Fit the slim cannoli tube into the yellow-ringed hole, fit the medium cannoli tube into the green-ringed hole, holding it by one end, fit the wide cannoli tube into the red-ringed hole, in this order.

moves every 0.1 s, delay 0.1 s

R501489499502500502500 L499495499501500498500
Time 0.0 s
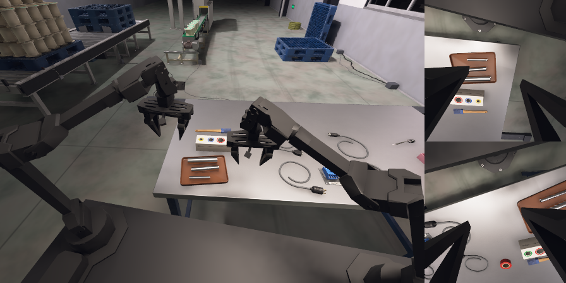C542 R527612349501600499402501518066 L464592358499600500402499518066

R506485498502500503500 L498496500502501498500
R513478496503500504500 L496497501503504496493
R523476493504500505500 L496502503505508495500
R535472491 L497506505506512492494
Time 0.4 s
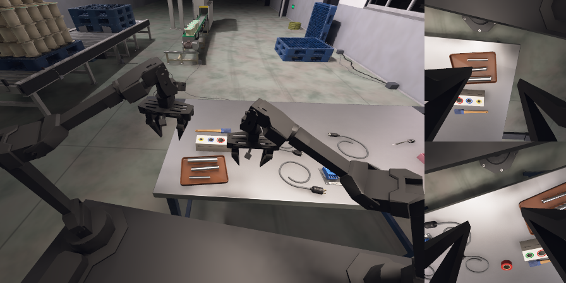C542 R529613348502600498402502518066 L464593359500600500402500522059

R543475490 L499509507507516490500
R548480490 L502513507508518488495
R545484490503501504500 L503515507508520488500
R537485492 L504517508508520487494
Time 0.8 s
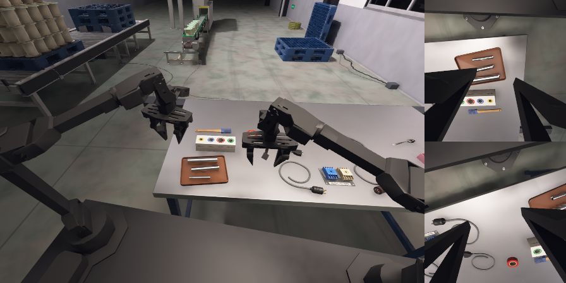C542 R542611346500600500402500518066 L465600361508600505409506540048

R525485494 L504518508508521487500
R515485495 L503519509509520487495
L503519509509520488500
L503519509509520488500
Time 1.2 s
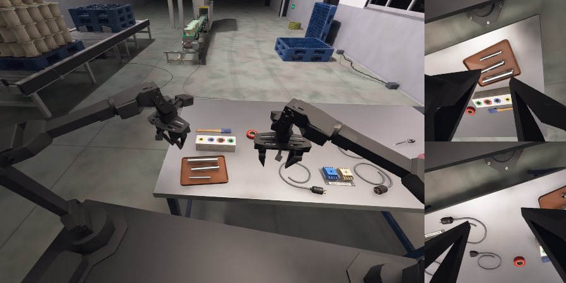C542 R547611345500600499402500519066 L467609364520598509422511561037

R504484498 L503520509509520488500
L503521508509520488500
L504523508509519488500
L504527509508519488497
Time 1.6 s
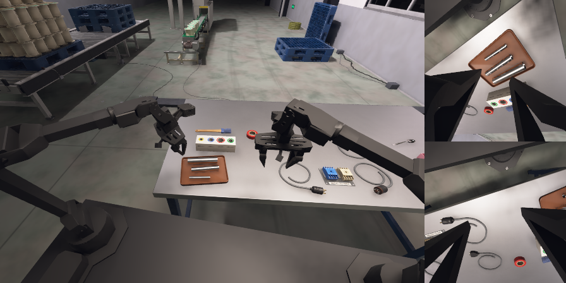C542 R547611345500600499402500519066 L469618367532594510439512579037

L505530509507519489497
L505531509507520489500
L505534509507519490500
L504538509507519490500
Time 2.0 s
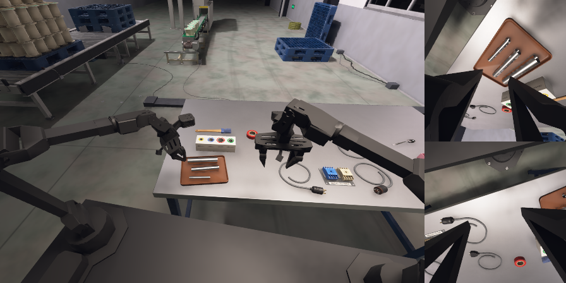C542 R547611345500600499402500519066 L471628369544590508461511591034

L504540508506518490500
L504541508506518490500
L504541507505516491500
L503541506505513492500
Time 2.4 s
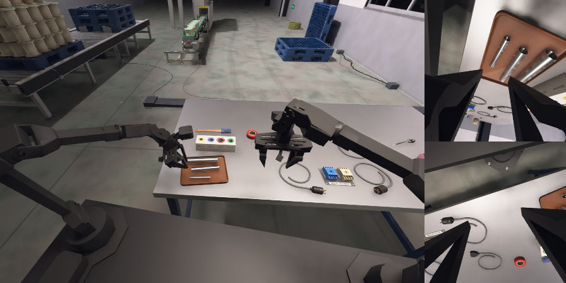C542 R547611345500600499402500519066 L472641371554584503484507598034

L502535504503509494500
L501527503502505496500
L500518502
hold
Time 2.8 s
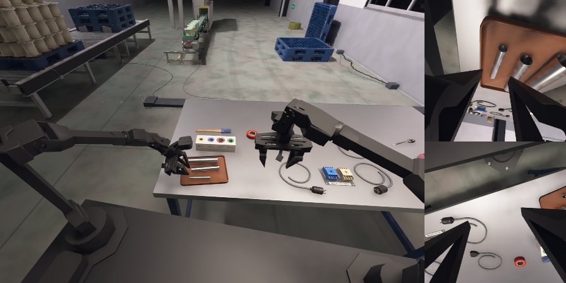C542 R547611345500600499402500519066 L473651372558581500494504600034

hold
hold
L500501501500500499497
L504506501
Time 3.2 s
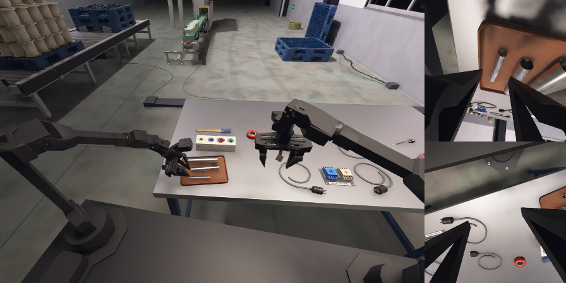C542 R547611345500600499402500519066 L473652372558581500494504600033

L507513502501499500496
L509522502
L509526502501498500500
L507525501
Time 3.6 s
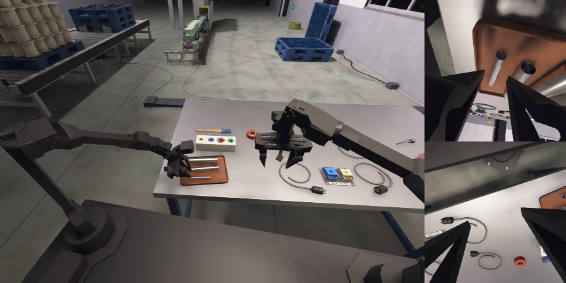C542 R547611345500600499402500519066 L475657373558581501493503600029

L504520500
L502513500
hold
hold
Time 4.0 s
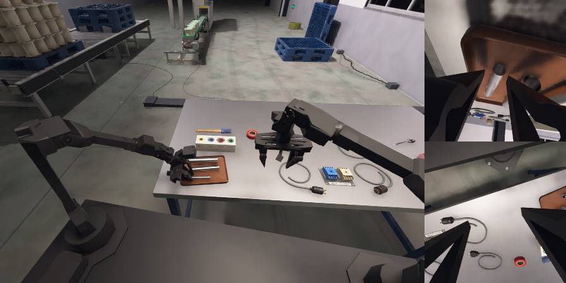C542 R547611345500600499402500519066 L476662373558581502492503600029

hold
L500501499500500500471
hold
hold
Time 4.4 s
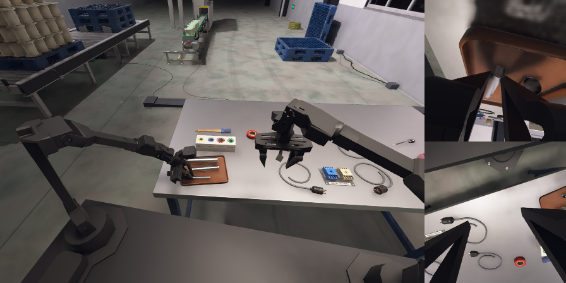C542 R547611345500600499402500519066 L476662373558581502492503600014

hold
hold
L500500500
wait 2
L503487502502501499500
L506474504504502499500
L507462507505504501500
L508451511507507503500
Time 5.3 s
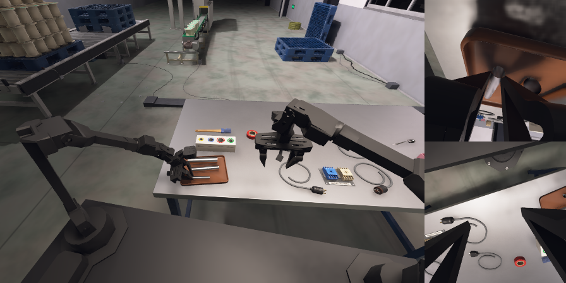C542 R547611345500600499402500519066 L476660373556583501493504600014

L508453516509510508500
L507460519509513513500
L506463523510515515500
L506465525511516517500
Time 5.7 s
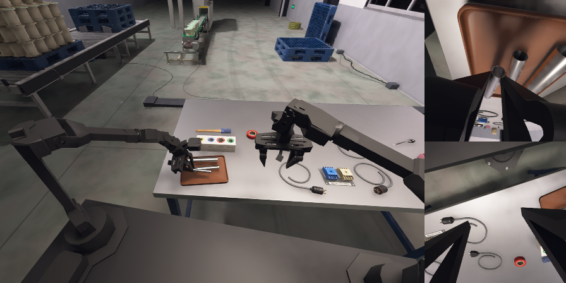C542 R547611345500600499402500519066 L477650377546589501504497600014

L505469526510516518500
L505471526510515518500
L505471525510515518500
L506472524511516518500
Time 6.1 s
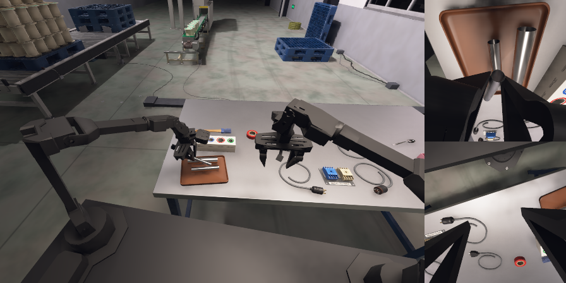C542 R547611345500600499402500519066 L478642385528596503522490597014

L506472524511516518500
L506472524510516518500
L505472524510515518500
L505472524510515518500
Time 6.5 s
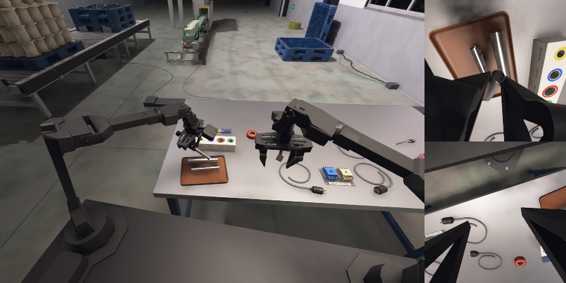C542 R547611345500600499402500519066 L479635392509599510541487590014

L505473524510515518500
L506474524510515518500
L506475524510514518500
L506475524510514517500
